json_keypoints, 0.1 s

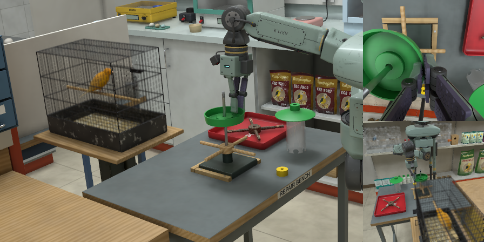R 732 -163 167, 0 10 -100, 6 -99 -10, 2. Base. Camera -331 1054 701, 69 -65 -33, -71 -70 -9
{"arm": {"points": [732.6, -175.0, 286.5, 731.6, -152.5, 168.1, 732.8, -174.3, 166.0]}, "base": [0.0, 0.0, 0.000]}

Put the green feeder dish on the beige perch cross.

{"arm": {"points": [732.2, -175.5, 239.3, 731.5, -153.8, 120.8, 732.6, -173.6, 118.9]}, "base": [-0.1, 0.1, 0.000]}
